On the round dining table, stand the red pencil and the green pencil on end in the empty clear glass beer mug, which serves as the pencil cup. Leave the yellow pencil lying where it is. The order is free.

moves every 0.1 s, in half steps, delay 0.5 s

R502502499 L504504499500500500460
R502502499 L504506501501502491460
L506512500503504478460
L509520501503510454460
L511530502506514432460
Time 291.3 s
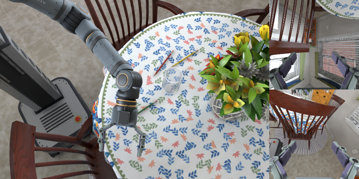C568 R365685193585548521536474410106e303650261 L484684269486539409599504486106e445665385

L513536506510522409460
L513542508514526395500
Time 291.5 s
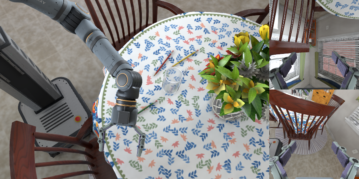C568 R365685193585548521536474410106e303650261 L484684269486539409599504486103e445665385

L515544512520530387500
L515546512523532386500
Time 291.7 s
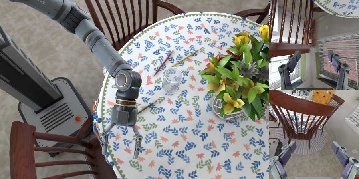C568 R365685193585548520536474410106e303650261 L484684269487541410599497485080e445665385

L515546514528536386500
L516546516533538389500
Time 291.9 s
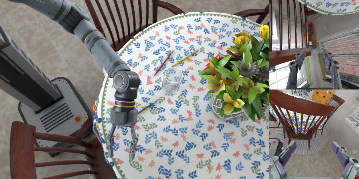C568 R365685193585548520536474410106e303650261 L485688269494546411593472479043e443666385

L517546517538538391500
L517544519543538394500
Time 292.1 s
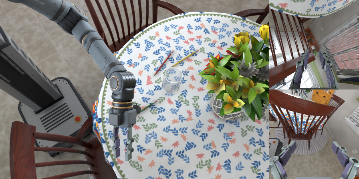C568 R365685193585548520536474410106e304650261 L486691270502550414578445470033e441668386

L516542520546538397500
L514544523554540400500
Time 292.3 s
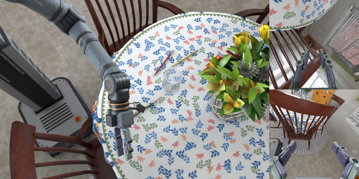C568 R365685193585548520536474410106e303650261 L487693271509554416560430462033e439668386

L513542525560540405500
L514542527565540409500
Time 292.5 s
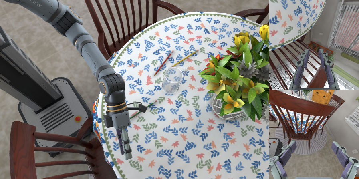C568 R365685193585548520536474410106e303650261 L488698273520558421523419446033e434671386

L513542530572540415500
L511544530578540420500
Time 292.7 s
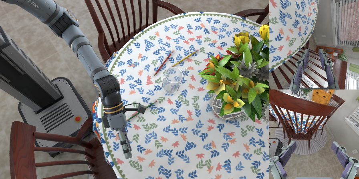C568 R365685193585548520536474410106e303650261 L489700274527560424500421438033e433672385

L508544533584540426500
L506544536589540433500
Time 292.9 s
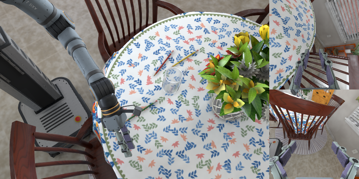C568 R365685193585548520536474410106e303650261 L490703276536561430472435429033e429673384

L504544541594540441500
L502544542598540448500
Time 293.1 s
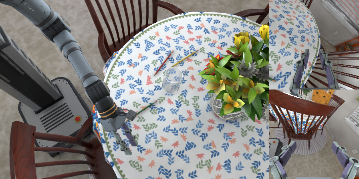C568 R365685193585548520536474410106e303650261 L491707279547564439445467424033e422675382

L499544545604540457500
L497544546606540465500
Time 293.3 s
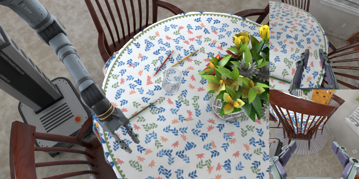C568 R365685193585548520536474410106e303650261 L491710281552565445434490425033e420676381

L493544547608540475500
L489542546609540485500
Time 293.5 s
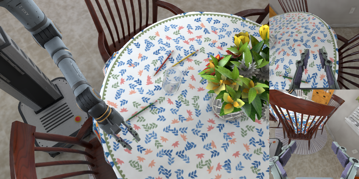C568 R365685193585548520536474410106e303650261 L492714285561567458427528438033e414677376

L484540546610538493500
L481540547613538501500
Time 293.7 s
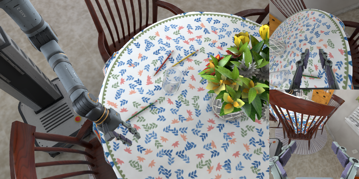C568 R365685193585548520536474410106e303650261 L492717288566568470426553459033e411677373

L477538548613538507500
L475536549612538516500
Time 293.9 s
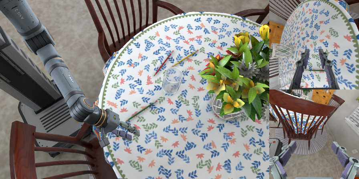C568 R365685193585548520536474410106e303650261 L491721292570569483429569486033e409677369

L472534546605536520500
L475530543597532523500
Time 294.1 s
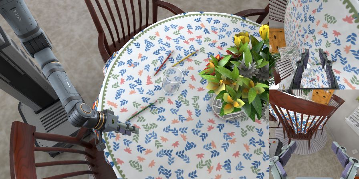C568 R365685193585548520536474410106e303650261 L490724296571570497431571516033e407676366

L478524535580526523500
L484518527562518519500
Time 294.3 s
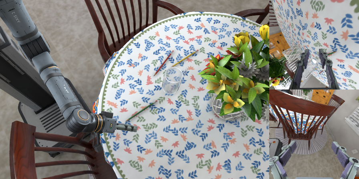C568 R365685193585548520536474410106e303650261 L489726299571570508433564537033e407676364

L491512516539512514500
hold
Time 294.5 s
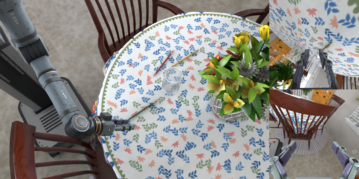C568 R365685193585548520536474410106e303650261 L486728303570567522437546562033e407675360

hold
L501504502
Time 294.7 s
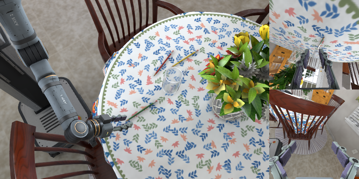C568 R365685193585548520536474410106e303650261 L484731307569563536442517580033e408674355

hold
hold
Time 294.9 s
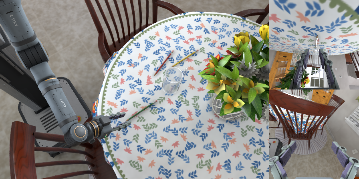C568 R365685193585548520536474410106e303650261 L482732309567561542445503584033e408673353

L510526505
L519548510500498500500
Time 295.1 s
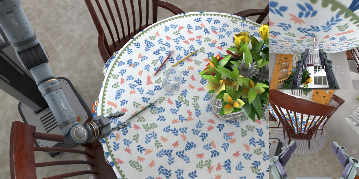C568 R365685193585548520536474410106e303650261 L482732310567560543446500584033e408673352

L524562515
L524562515501498502500
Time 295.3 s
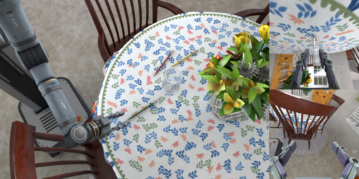C568 R365685193585548520536474410106e303650261 L482732310567561543446500584033e408673352

L521552512
L516540509
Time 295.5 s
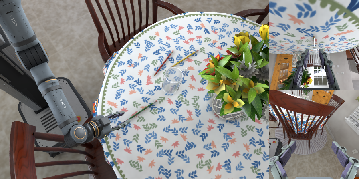C568 R365685193585548520536474410106e303650261 L482733310567561543446500584033e409673353

L511530507
L507520502
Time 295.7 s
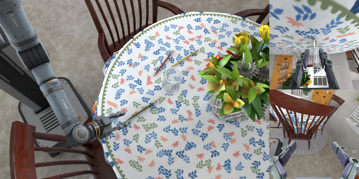C568 R365685193585548520536474410106e303650261 L484738311567560544445500584033e411672352

L506514500
hold
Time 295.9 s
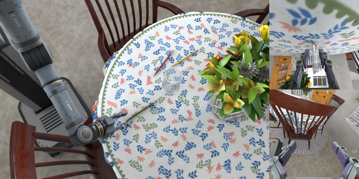C568 R365685193585548520536474410106e303650261 L486742312566560544445499583033e414671350

hold
hold
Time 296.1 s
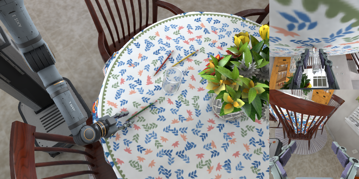C568 R365685193585548520536474410106e303650261 L486744313566560544445499583033e415671350

L504506499500500500490
L504506501500500500490
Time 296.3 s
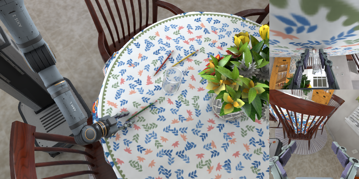C568 R365685193585548520536474410106e303650261 L487746313566561544445500583032e416671349

L504506501500500500490
hold
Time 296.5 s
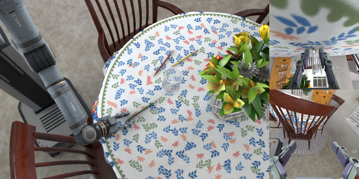C568 R365685193585548520536474410106e303650261 L487746313566561544445500583032e417670349

L504506499501500502476
hold
hold
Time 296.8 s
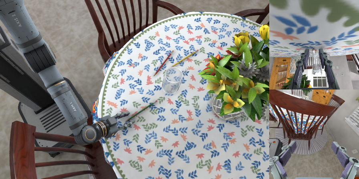C568 R365685193585548520536474410106e303650261 L487746313566560544445500583032e417670349

hold
hold
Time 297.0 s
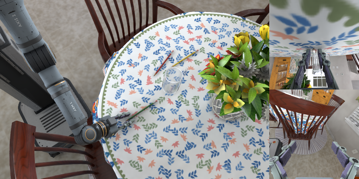C568 R365685193585548520536474410106e303650261 L487746313566560544445500583023e417670349

hold
hold
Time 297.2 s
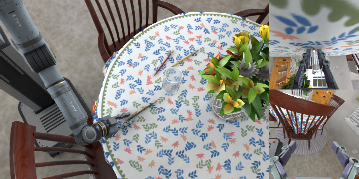C568 R365685193585548520536474410106e303650261 L487746313566560544445500583023e417670349

hold
L502494499
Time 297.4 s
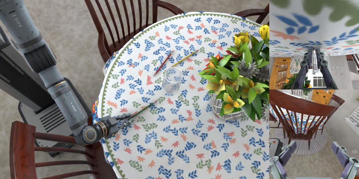C568 R365685193585548520536474410106e303650261 L487746313566561544445500583008e417670349

L504478501497498499500
L510452505489488493500
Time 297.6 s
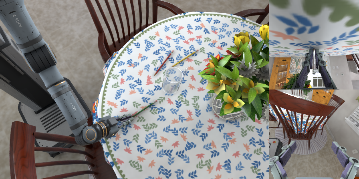C568 R365685193585548520536474410106e303650261 L487746313566561544445499583006e417670349

L517430513478476485500
L528414524463458473500
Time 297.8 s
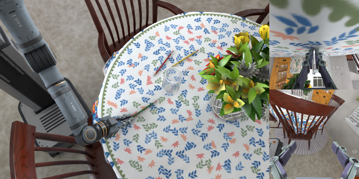C568 R365685193585548520536474410106e303650261 L487746313566561544445499583006e417670349

L533408535449444463500
L538408542438432456500
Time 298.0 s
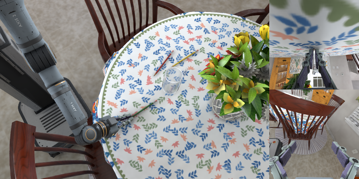C568 R365685193585548520536474410106e303650261 L487744313566561544445500583006e416671350

L539410545430428453500
L544410548428428451500
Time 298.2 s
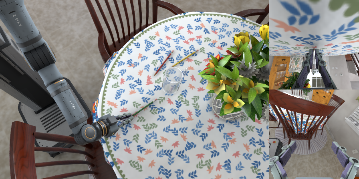C568 R365685193585548521536474410106e303650261 L487741314566561544442503582006e415672351

L546408552427432449500
L551404554428436451500
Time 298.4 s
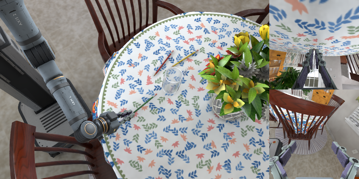C568 R365685193585548521536474410106e303650261 L490732316565561545432521570006e414674356

L553400555430442451500
L557398554430448451500
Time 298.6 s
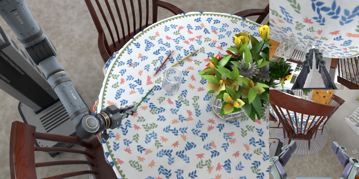C568 R365685193585548521536474410106e303650261 L493724320564562546424542549006e415675361

L557396554431452450500
L557396552432456452500
